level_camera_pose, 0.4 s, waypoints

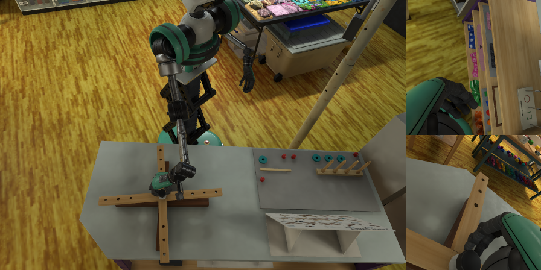R -99 1116 486, 1 100 0, -100 1 0, 27, tips 15 23 125, 24 65 125, 6 66 125, -10 43 56, -22 42 51. L 346 1131 1211, -50 41 -76, -70 -71 8, 52, tips 15 -13 124, 21 -80 125, 4 -81 125, -12 -80 121, -27 -83 110. Base. Camera 2077, 6 80 59, 100 -8 0
R475779372501600500400501500027t500500500i500500500m500500500r500500500l500500500 L586783553450541424430429508052t500500500i500500500m500500500r500500500l500500500 B500500500

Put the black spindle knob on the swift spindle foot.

R476779372500600500405500470030t500498500i500502500m500501500 L586783553450541424429430508052t500501500m500499500l500501500
